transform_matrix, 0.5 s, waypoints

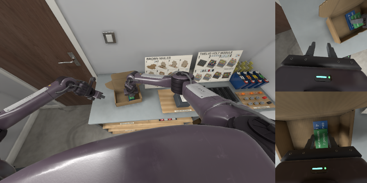R 541 -43 51, 21 0 -98, 0 -100 0, 44. L 522 194 151, 26 -21 -94, -53 -85 4, 40. Base. Head -12 58. Camera 125 -13 779, 51 -11 -85, -21 -98 0
right matrix: 0.978 0.001 0.207 0.541 0.000 -1.000 0.003 -0.043 0.207 -0.002 -0.978 0.051; gripper: 0.044
left matrix: 0.810 -0.527 0.257 0.522 -0.487 -0.849 -0.206 0.194 0.327 0.042 -0.944 0.151; gripper: 0.040
base: 0.000 0.000 0.000
head: -0.211 1.012

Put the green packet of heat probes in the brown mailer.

right matrix: 0.978 0.001 0.211 0.541 0.000 -1.000 0.004 -0.043 0.211 -0.004 -0.978 0.031; gripper: 0.040
